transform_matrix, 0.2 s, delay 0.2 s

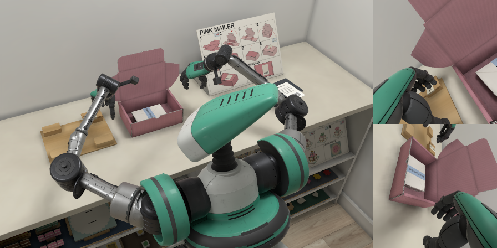R 644 -172 942, 30 -17 -94, 50 87 0, 44, tips 15 17 124, 21 76 125, 4 76 125, -13 77 121, -27 79 109. L 675 185 919, 0 0 -100, -100 0 0, 71, tips 15 -5 125, 21 -92 125, 4 -92 125, -13 -91 122, -27 -93 108. Base. Camera -506 453 1890, 67 -34 -66, -44 -90 2
right matrix: -0.814 0.498 0.298 0.644 0.469 0.867 -0.167 -0.172 -0.342 0.003 -0.940 0.942; gripper: 0.044; thumb: 0.015 0.017 0.124; index: 0.021 0.076 0.125; middle: 0.004 0.076 0.125; ring: -0.013 0.077 0.121; little: -0.027 0.079 0.109
left matrix: 0.005 -1.000 -0.001 0.675 -1.000 -0.005 0.000 0.185 0.000 0.001 -1.000 0.919; gripper: 0.071; thumb: 0.015 -0.005 0.125; index: 0.021 -0.092 0.125; middle: 0.004 -0.092 0.125; ring: -0.013 -0.091 0.122; little: -0.027 -0.093 0.108
base: 0.000 0.000 0.000

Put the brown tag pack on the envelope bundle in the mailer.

right matrix: -0.814 0.499 0.298 0.645 0.469 0.867 -0.168 -0.172 -0.342 0.003 -0.940 0.942; thumb: 0.014 0.017 0.124
left matrix: 0.005 -1.000 -0.002 0.718 -1.000 -0.005 0.001 0.233 -0.001 0.002 -1.000 0.911; gripper: 0.072; thumb: 0.015 -0.003 0.125; index: 0.021 -0.091 0.126; middle: 0.004 -0.091 0.125; little: -0.028 -0.094 0.108
